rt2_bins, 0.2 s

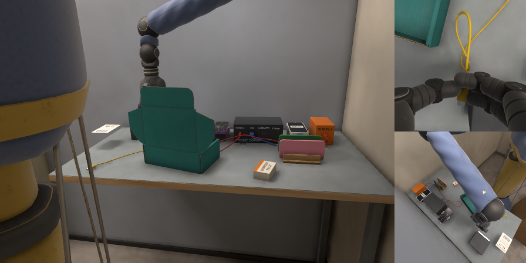R 599 -440 119, -1 0 -100, 55 84 -1, 0, tips 0 -10 159, 15 1 157, -15 20 161. Base. Camera -478 -249 400, 90 -31 -31, -34 -94 -5

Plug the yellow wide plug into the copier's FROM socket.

0 115 91 128 127 128 75 255 128 128 128 128 128 128 128 128 128 128 128 128
